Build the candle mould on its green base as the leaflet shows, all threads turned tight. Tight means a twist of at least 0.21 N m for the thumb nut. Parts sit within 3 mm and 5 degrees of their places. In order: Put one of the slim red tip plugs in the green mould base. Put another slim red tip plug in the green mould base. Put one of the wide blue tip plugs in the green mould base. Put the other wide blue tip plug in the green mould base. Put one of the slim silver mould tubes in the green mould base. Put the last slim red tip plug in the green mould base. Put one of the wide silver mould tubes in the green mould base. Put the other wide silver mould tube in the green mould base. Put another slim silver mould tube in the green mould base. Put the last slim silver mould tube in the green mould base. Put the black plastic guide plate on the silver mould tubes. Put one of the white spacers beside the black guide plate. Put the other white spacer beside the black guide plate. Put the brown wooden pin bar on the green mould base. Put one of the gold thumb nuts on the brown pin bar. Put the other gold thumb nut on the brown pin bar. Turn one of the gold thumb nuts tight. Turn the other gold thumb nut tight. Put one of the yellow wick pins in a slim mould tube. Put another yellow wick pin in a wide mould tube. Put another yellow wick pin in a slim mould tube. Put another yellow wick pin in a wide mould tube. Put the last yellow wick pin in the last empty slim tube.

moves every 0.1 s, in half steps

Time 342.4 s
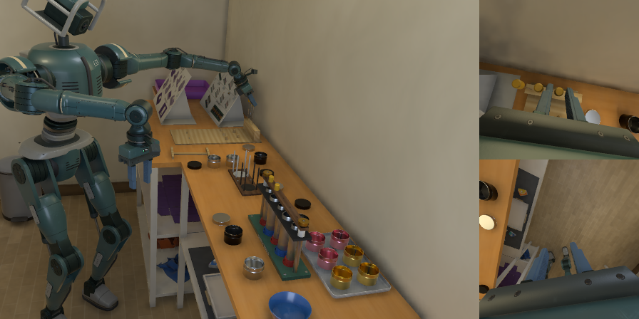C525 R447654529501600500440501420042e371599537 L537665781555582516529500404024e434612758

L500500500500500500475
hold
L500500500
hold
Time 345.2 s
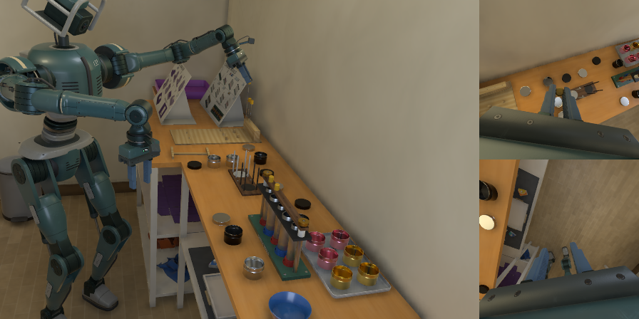C525 R447654529501600500440501420042e371599537 L524614693555582486475500403014e444602747

L485498389500516500500
L486498389498516501500e532480450
L487498391498516501500
L486496389499516498500
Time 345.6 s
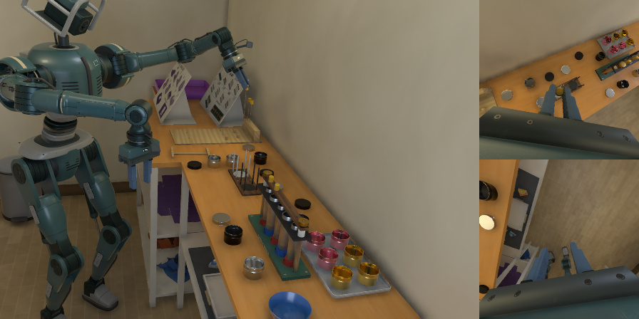C525 R447654529501600500440501420042e371599537 L521614668553582479463500407014e452599735

L486498389500516500500
L485498389500516500500
L485498389500516500500e523486429
L487498391499516498500e518482427
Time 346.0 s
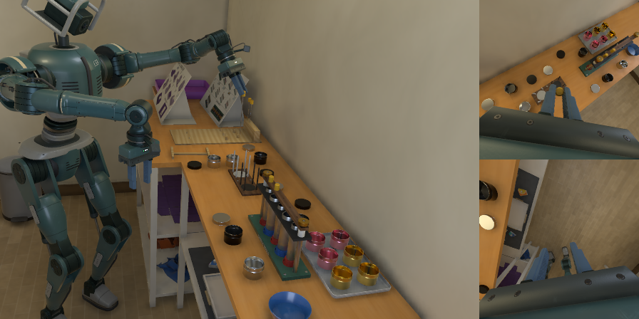C525 R447654529501600500440501420042e371599537 L518614643550582473452500412014e458596720

L486496389499516498500e514484422
L485496389500516500500e512490416
L485498391498514501500e508490415
L488498407499512498500
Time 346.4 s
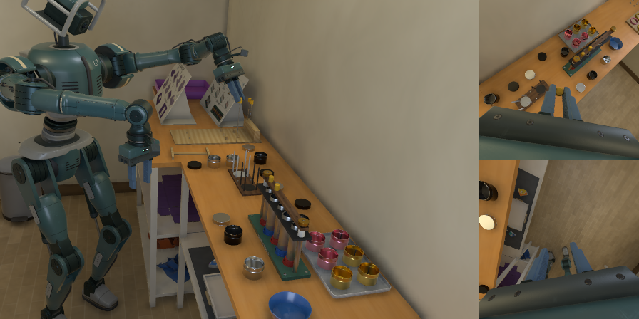C525 R447654529501600500440501420042e371599537 L515613618546582467442500419014e461593701

L491498427499510498500
L493498460498506501500
hold
L500500500
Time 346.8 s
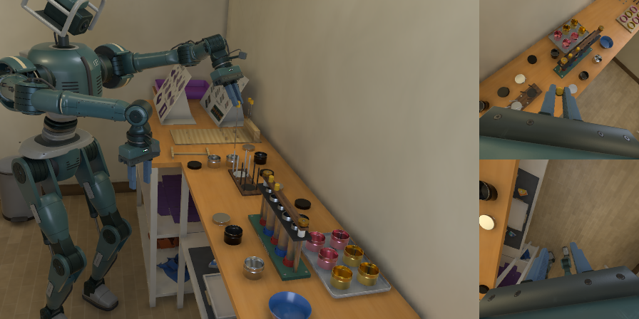C525 R447654529501600500440501420042e371599537 L514613608545582464438500422014e461592693

hold
B501499500
B508495499
B518488496
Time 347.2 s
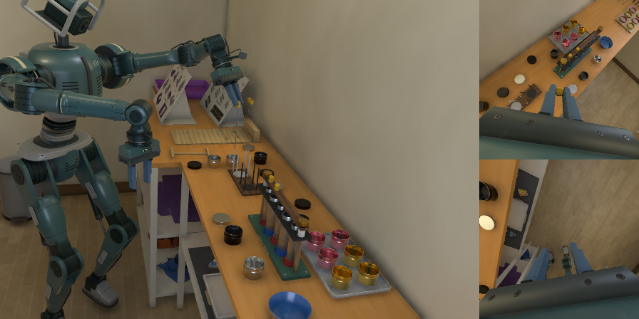C525 R447653528501600500440501420042e372599535 L514612607545582464438499422014e461592691

L503502497502500499500 B524483495
B523484495
B514491497
B509495498
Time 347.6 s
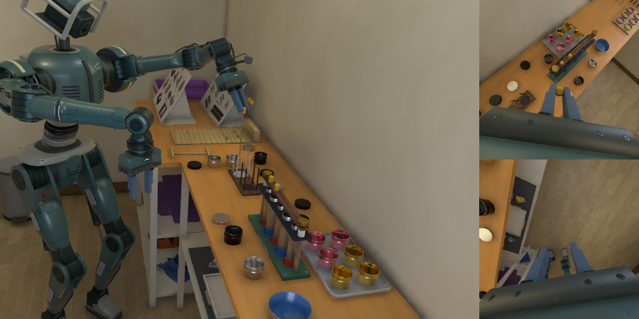C525 R450654515501600501439501421042e375599525 L519613593544582464437501423014e466592679

B515492497
B525487496
B526487495
B517492497
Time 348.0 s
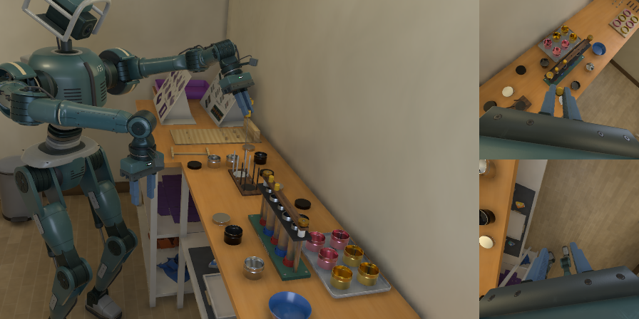C525 R454654505501600501438501422042e379599516 L523613583544582464436500423014e472592670

B510496498
B515494497
L500500500 B525490495
B529489495
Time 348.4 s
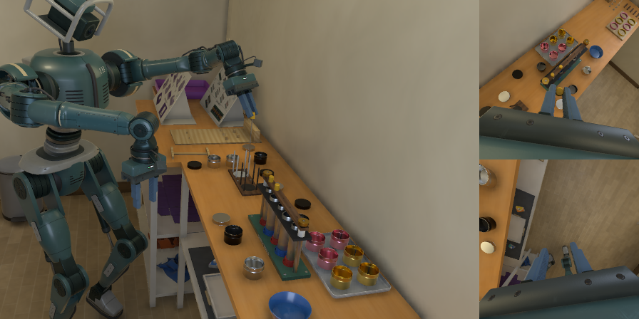C525 R457653499501600500437501422042e382599509 L527612576544582462435500424014e477592662

B520493497
B511497498
B514497497
B524495495
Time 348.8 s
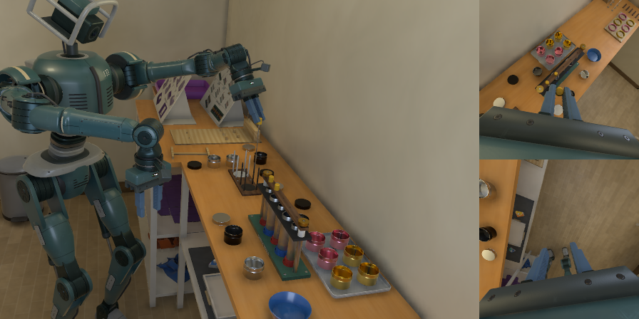C525 R461653492501600500436501423042e386599503 L531612569544582462434500425014e483592655

B529493495
B522495496
B512498498
B513498498
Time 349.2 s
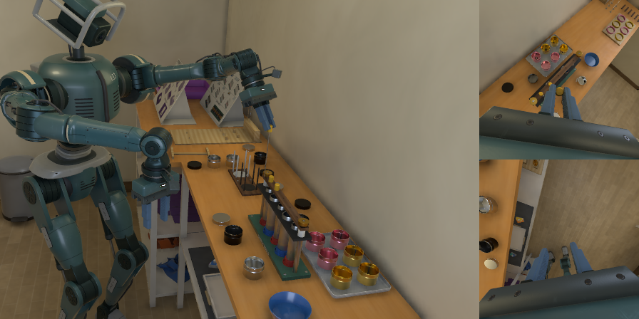C525 R467654483501600501435501424042e392599495 L538613558543582462433500425014e490592646

B523497496
B530497495
B525498496
B513499498
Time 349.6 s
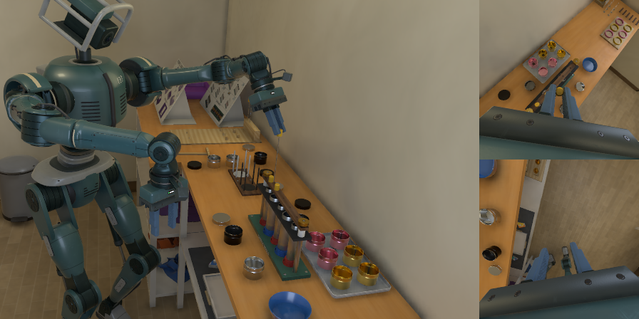C525 R474655474501600501434501425042e398599488 L546614548542582462433500426014e498592637

B512500498
B522500496
B530500495
B526500496
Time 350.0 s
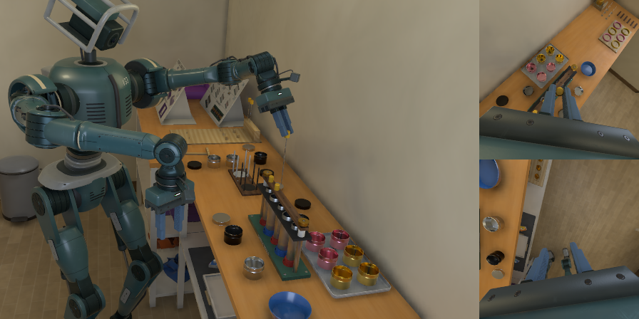C525 R479654469501600500434501425042e404599483 L552613543542582461432500427014e506592631

hold
hold
hold
hold
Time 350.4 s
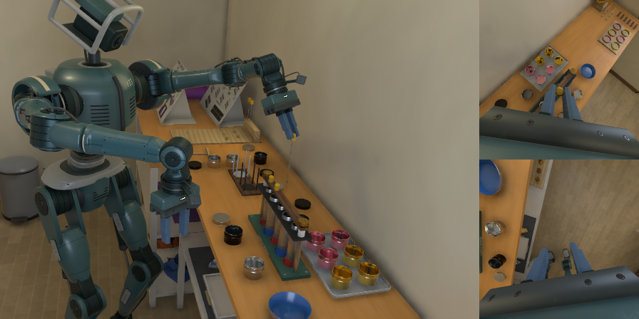C525 R480653467501600500433501425042e406599481 L554612541542582461432500427014e508592629

hold
hold
hold
hold
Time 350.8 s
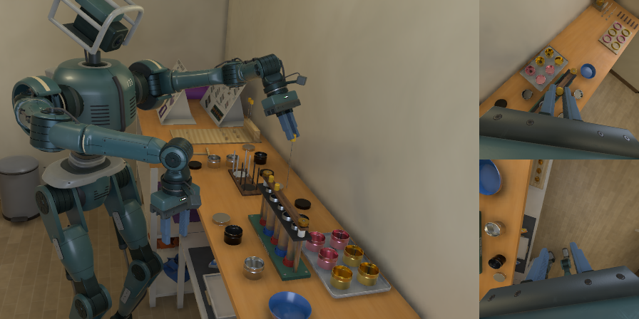C525 R481654467501600500433501425042e406599481 L554613541542582461432500427014e508592629

hold
L499516503
L497530505501500502500
L497536505
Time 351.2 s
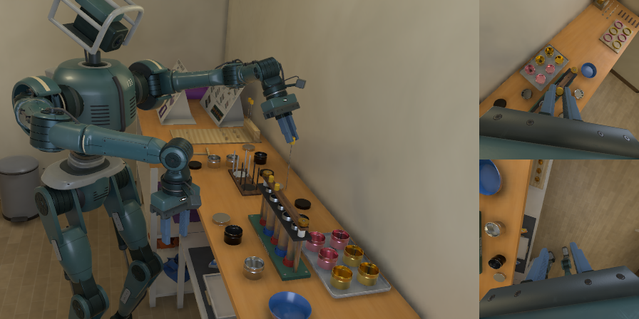C525 R481654467501600500433501425042e406599481 L554616541542582461432500427014e509594630

L497532505501500502500
L497520503
L498506501
hold
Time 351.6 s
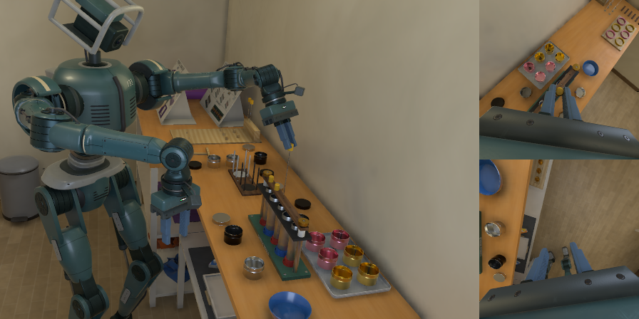C525 R481654467501600500433501425042e406599481 L554621542541583461432500427014e510596632

hold
L503506503
L504512507499500503500
L503516508
L501514504
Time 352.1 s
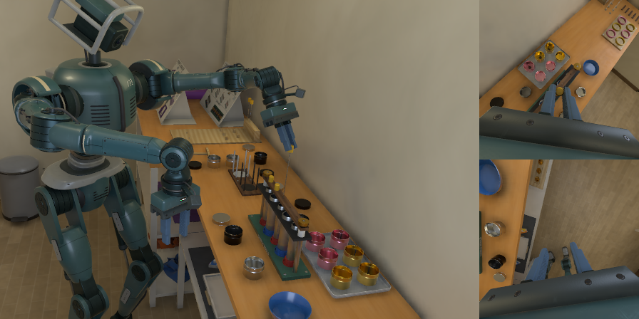C525 R481654467501600500433501425042e406599481 L554623543540583461432499427014e510597633

L500510500
hold
hold
hold
hold
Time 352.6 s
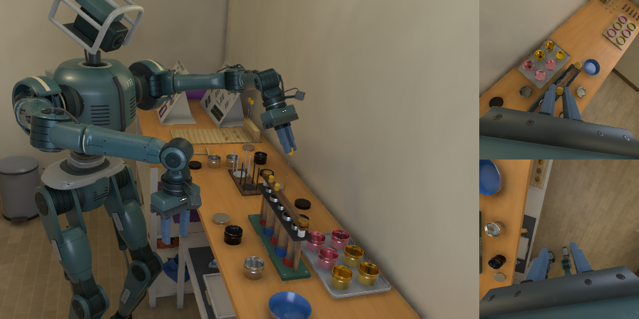C525 R481654467501600500433501425042e406599481 L554624543540583461432499427014e510598633

L500524500
L500552500
L499570498
L499578498e503526509
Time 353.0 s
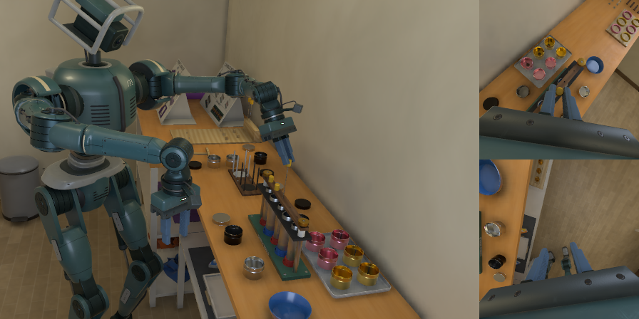C525 R481654467501600500433501425042e406599481 L554636542540583461432499427014e511603634

L498582501
L498580501
L499572498
L499564498
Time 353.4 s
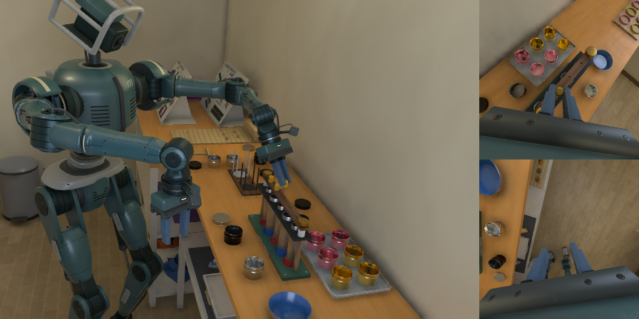C525 R481654467501600500433501425042e406599481 L554653542540583461432499427014e511610636

L500548500
L498534501
L498526501
L497524499
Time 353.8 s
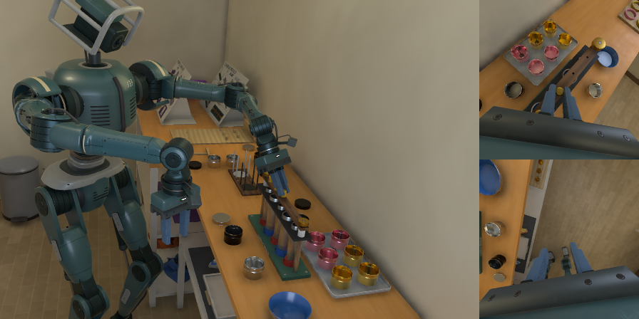C525 R481654467501600500433501425042e406599481 L554661542541583461432499427014e511614636

L497516499
hold
hold
L497502499501502502510
hold
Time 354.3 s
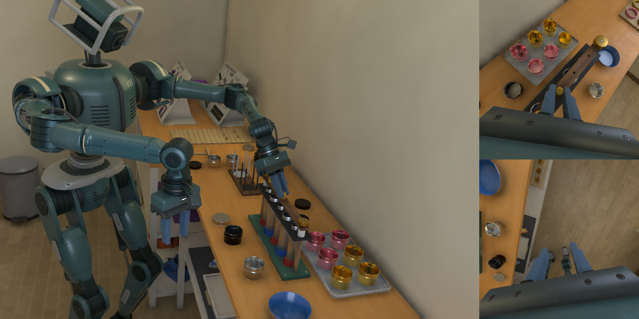C525 R481654467501600500433501425042e406599481 L554662542540583461432499427016e511615636

L497502499500500500500
hold
R492500490497504499483 L503484503
R477500470492510494500 L505456509500498500500
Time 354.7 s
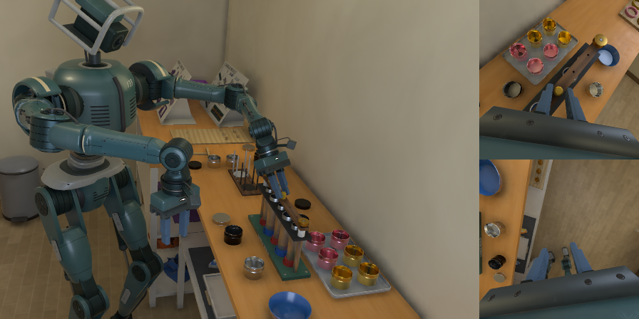C525 R480654466501600500432501426040e406599481 L554661542540583461432499427024e511614636

R460498450485516492500 L511450532500490500500e502474525
R446498433480522490500 L523466568500480500500e501476548
R443498428479524488500 L534486596500474500500e499488566
R442500426477526487500 L539496605500472500500e493496576
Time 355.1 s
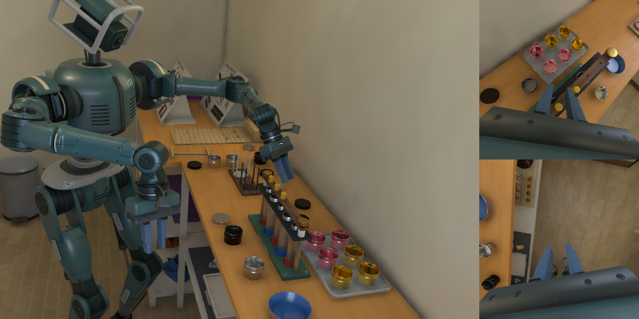C525 R469654452508599485422497438025e391597474 L559653556545583467442499419024e511610646

R442498426477526487500 L536500604500472500500
R441496425479524488500 L534500604502470499500
R441498425477524489500 L535500606502470499500
R440498427477526489500 L536500604499472498500
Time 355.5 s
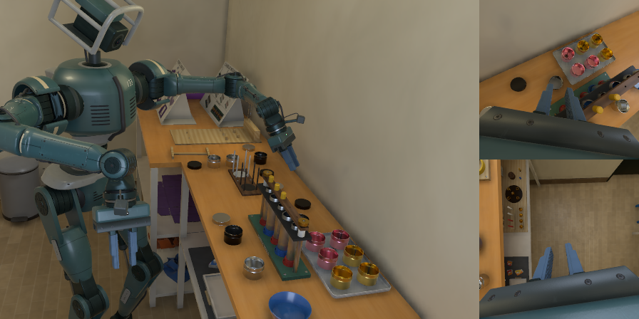C525 R457653435513593466411496455025e377598471 L566653580552583478461499408024e508610661

R438496426477526489500 L537500606499470498500
R440496427477526489500 L534500604502470499500e480492549
R444498432480524490500 L534500604502472499500
R454498444482518491500 L534500604500472500500
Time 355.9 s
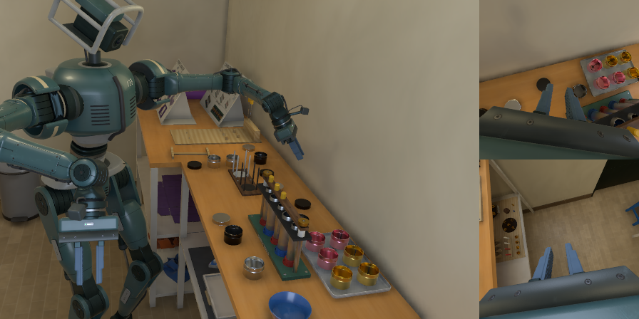C525 R444653419512585449403498474025e366599470 L574653603556582490483500402024e504610673

R469498462487512494500 L536500608500470500500
R486498484 L536500608500470500500
L531500595502474499500
L526500580502478499500
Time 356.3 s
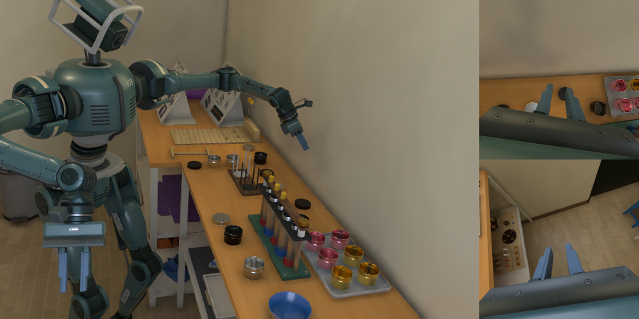C525 R440652414512582444402500480025e362600470 L581653626557582502504500400024e500611681

L516500556500484500500
L506500525
hold
hold
B499500500
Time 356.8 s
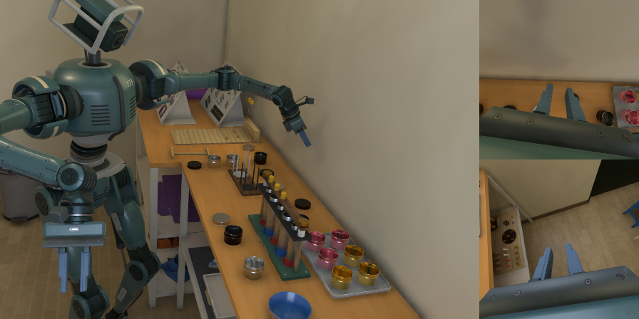C525 R440652414512582444402500480025e363600470 L583653634557582506511500401024e498611682

B490500502
B475500505
L497496503 B462500508
L495494504499500498500 B457499509
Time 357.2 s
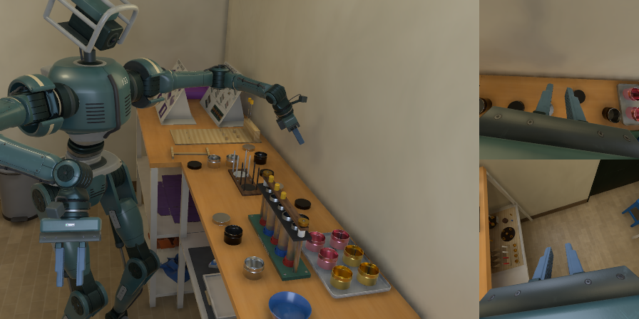C525 R435653420512582444402500478025e357600475 L575653642556582507513500401024e490611689

B463499508
R501504497 B477500505
B489501503
B486503503
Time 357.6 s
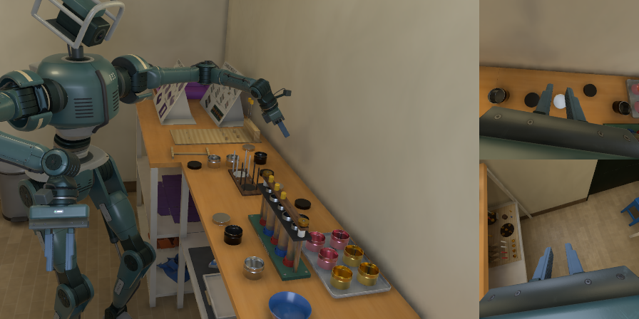C525 R428652428514582444403500476025e349600481 L564653652557582508514500401024e478611698

B473507506
L496496506 B461509508
B459509509
B468507507
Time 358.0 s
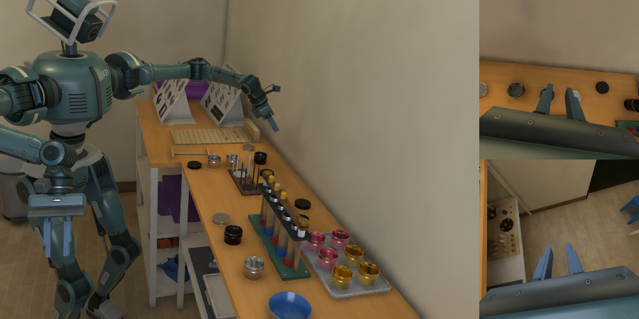C525 R421652441515582444403500474025e342600492 L553653668557582509517500401024e466611711

B484504503
B490504502
B482508504
B470514507
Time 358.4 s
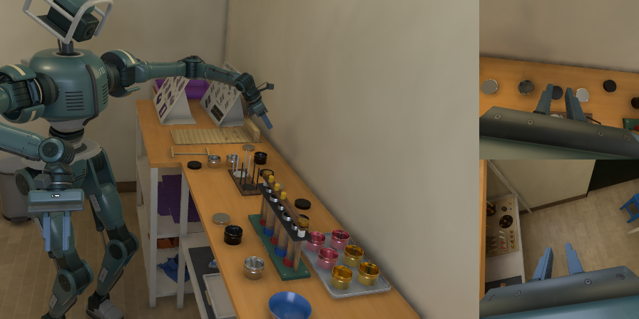C525 R419654447515582445404500473025e338600498 L548653675556582510518500402024e460611719

B462518509
B464517508
B475511506
B489505503
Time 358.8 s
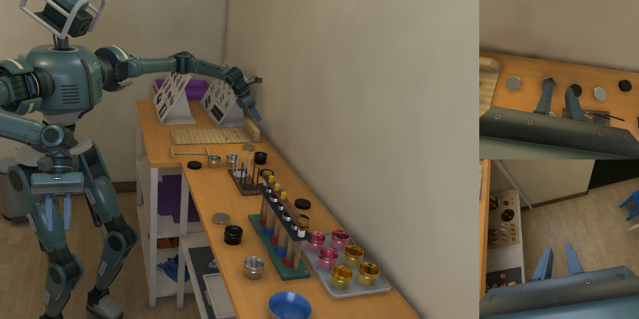C525 R414652463517582445404500471025e332600511 L538653694556582511520499402024e449611735

B491506502
B483513504
B473521508
B468524509
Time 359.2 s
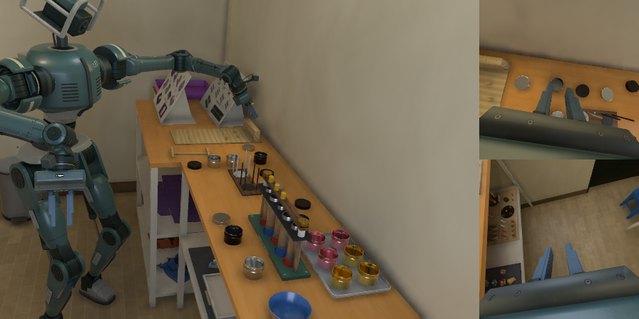C525 R413653471517582446405500470025e331600519 L534653704556582512522500402024e444611744

B470522508
B478515505
B490507502
B495505502
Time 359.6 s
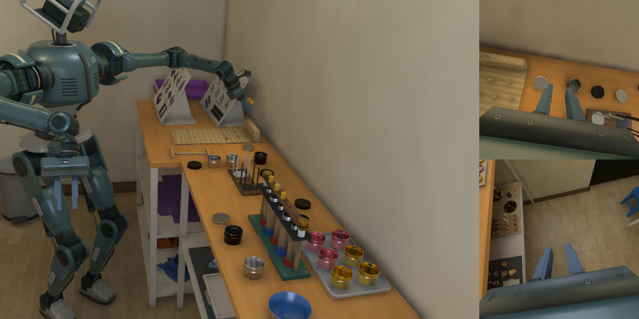C525 R411652485519582445405500468025e328600530 L527653719556582513523499403024e437611757

B490511504
B481520506
B475525507
B474526507
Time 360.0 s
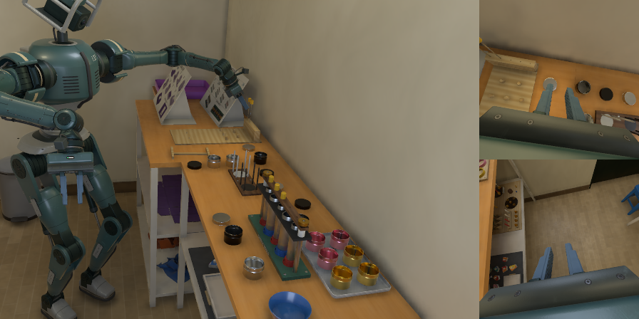C525 R411652495519582446406500466025e327600540 L524653732555582514525500403024e433611769

B478522506
B486514504
B494506502
B496506502
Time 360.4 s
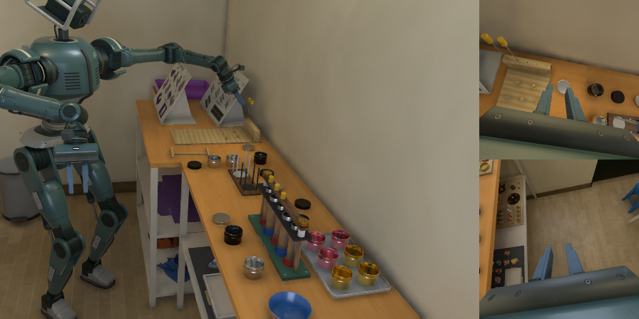C525 R411652506520582446406500465025e326600549 L520653744555582515526500403024e429611780

B491512503
B484521505
B480526507
B479527507
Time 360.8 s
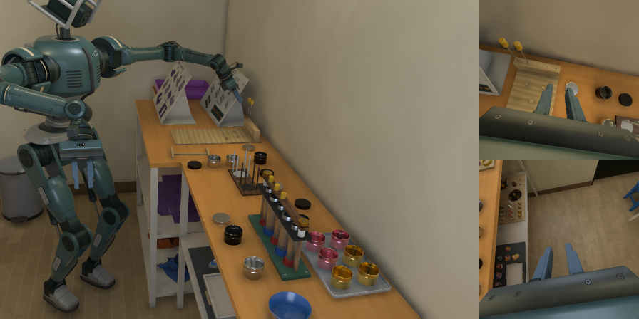C525 R412652517521582446407500464025e327600559 L518653756555582516528500404024e426611791

B481524506
B487517505
B494508503
hold
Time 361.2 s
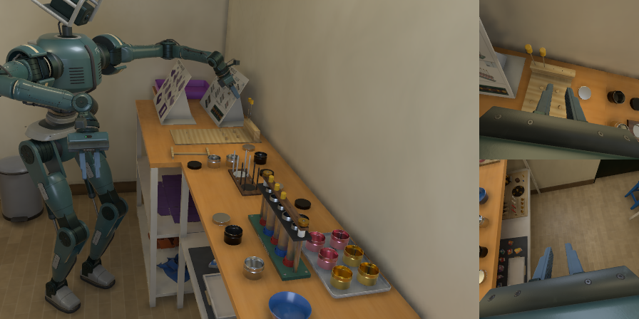C525 R412652528522582447407500462025e327600568 L515653769555582516529499404024e422611802

hold
hold
hold
hold
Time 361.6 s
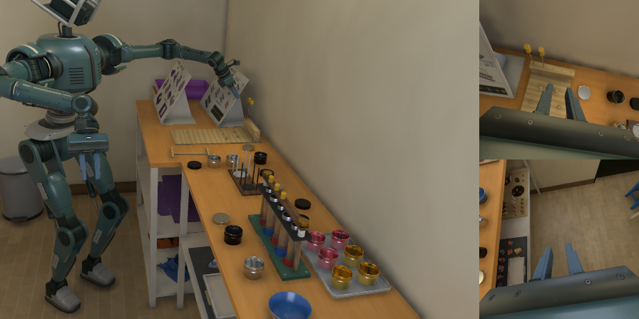C525 R412652527522582447407500462025e327600568 L515653768555582516529500404024e423611801

hold
L513502515
L530506532
L545510546
